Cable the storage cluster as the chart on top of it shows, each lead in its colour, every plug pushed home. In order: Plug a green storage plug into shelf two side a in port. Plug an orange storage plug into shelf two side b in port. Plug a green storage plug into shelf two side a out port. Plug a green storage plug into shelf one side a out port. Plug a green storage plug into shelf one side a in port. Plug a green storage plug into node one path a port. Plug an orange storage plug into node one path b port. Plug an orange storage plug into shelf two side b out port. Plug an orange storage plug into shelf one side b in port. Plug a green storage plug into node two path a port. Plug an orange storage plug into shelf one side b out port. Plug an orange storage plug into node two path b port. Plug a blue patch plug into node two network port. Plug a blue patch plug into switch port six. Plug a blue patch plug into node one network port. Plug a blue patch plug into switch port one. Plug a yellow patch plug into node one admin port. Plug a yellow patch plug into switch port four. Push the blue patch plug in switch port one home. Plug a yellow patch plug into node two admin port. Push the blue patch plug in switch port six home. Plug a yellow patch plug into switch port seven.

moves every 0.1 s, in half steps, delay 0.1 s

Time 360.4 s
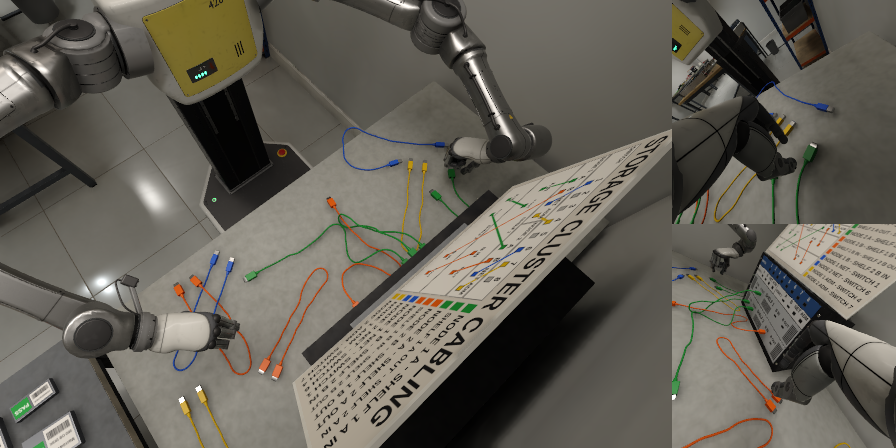C568 R440692269525597504597475495014t515529634i517572636m507547580r489544571e337607304 L583721381499600496588499453014t515471634i516428636m507453580r489457571e556648436

L482498478486438504500
L480498476484432504500e515502566
L480496476482430502500
L478494474482430500500
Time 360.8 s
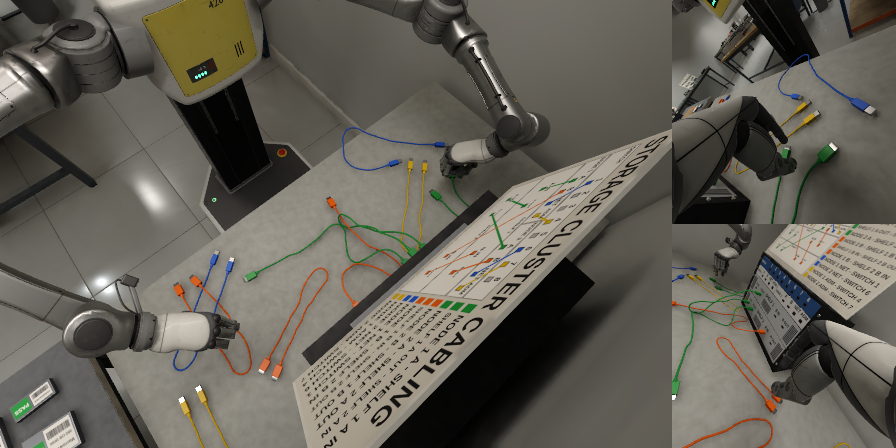C568 R440692269525597504597475495014t515529634i517572636m507547580r489544571e337608304 L579721376501599487600499498014t515471634i516428636m507453580r489457571e559649451

L476496474482430498500
L476496474484434496500
L478498478486440494500e503488562
L482498482488450494500
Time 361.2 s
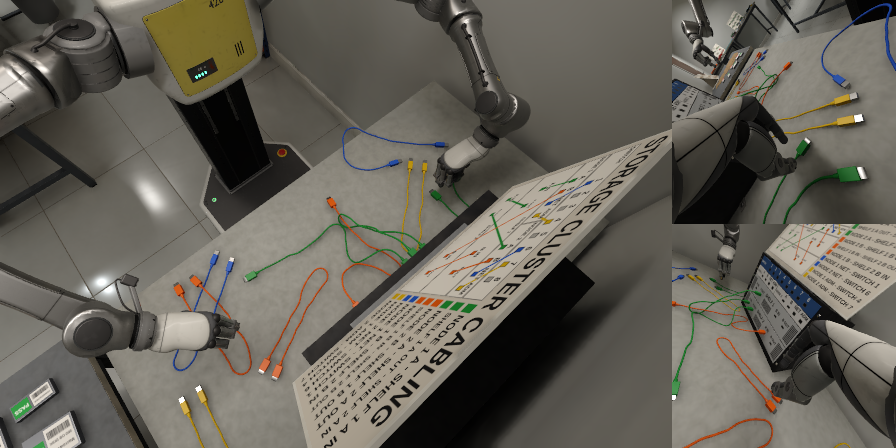C568 R440692269525597504597475495014t515529634i517572636m507547580r489544571e337608304 L575721370510597480591499542014t515471634i516428636m507453580r489457571e560648464

L486496486490466496500
L490498492492480498500
hold
hold
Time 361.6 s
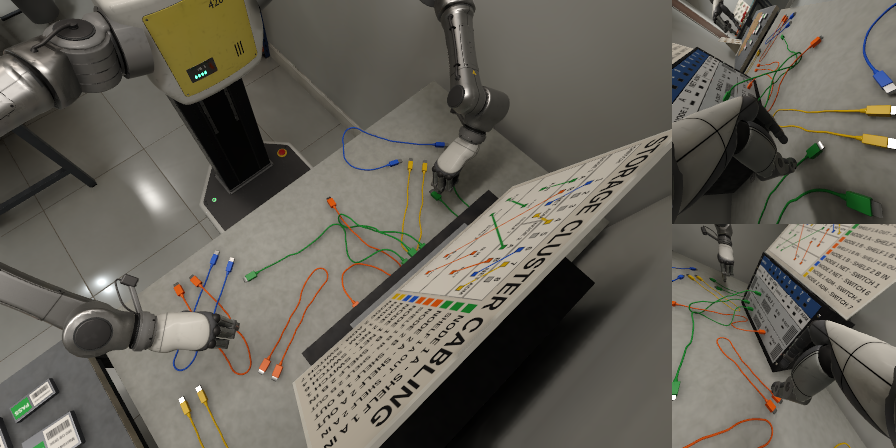C568 R439692269525597504597475495014t515529634i517572636m507547580r489544571e337608304 L573721366519596478576500565014t515471634i516428636m507453580r489457571e561646472

hold
L496516504
L494536504500502500500
L494554506500504498500
